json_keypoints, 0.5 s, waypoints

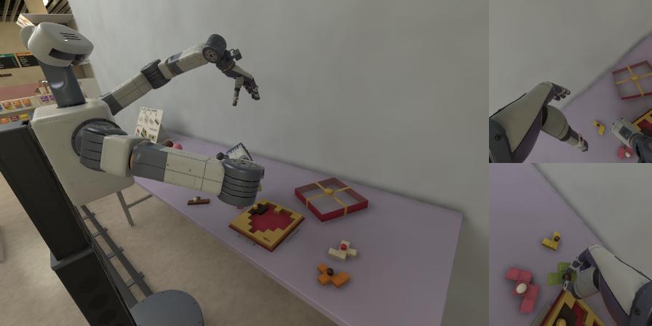R 561 -163 83, 0 -1 -100, 92 38 0, 5, tips 15 33 124, 16 60 125, 6 45 63, -10 42 56, -22 42 51. L 608 -122 444, 0 0 -100, -100 0 0, 96, tips 15 12 123, 21 -106 124, 4 -106 125, -13 -107 122, -28 -104 102. Base. Camera 16 -871 622, 53 73 -43, 77 -63 -11
{"right": {"points": [561.1, -162.6, 202.7, 549.6, -168.0, 82.7, 572.6, -158.5, 82.6], "thumb": [15.5, 32.5, 123.7], "index": [15.9, 59.7, 125.0], "middle": [6.4, 45.1, 62.5], "ring": [-10.4, 42.0, 56.3], "little": [-21.8, 41.6, 51.2]}, "left": {"points": [608.2, -121.4, 563.8, 550.2, -121.6, 443.8, 666.2, -121.5, 443.8], "thumb": [15.1, 12.0, 123.1], "index": [21.1, -105.6, 124.2], "middle": [4.0, -106.2, 125.3], "ring": [-12.5, -106.9, 121.5], "little": [-28.1, -104.4, 102.2]}, "base": [0.0, 0.0, 0.000]}

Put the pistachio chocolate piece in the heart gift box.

{"right": {"points": [536.5, -338.7, 202.1, 531.1, -347.7, 82.1, 541.9, -330.9, 82.0], "thumb": [16.3, 43.5, 120.3], "index": [17.5, 48.7, 121.3], "middle": [6.3, 45.2, 62.4], "ring": [-10.6, 42.2, 56.1], "little": [-21.2, 40.9, 51.9]}, "left": {"points": [608.0, -121.6, 563.8, 550.0, -121.5, 443.8, 666.0, -121.4, 443.8], "thumb": [15.0, 12.0, 123.1]}, "base": [-0.1, 0.1, 0.000]}
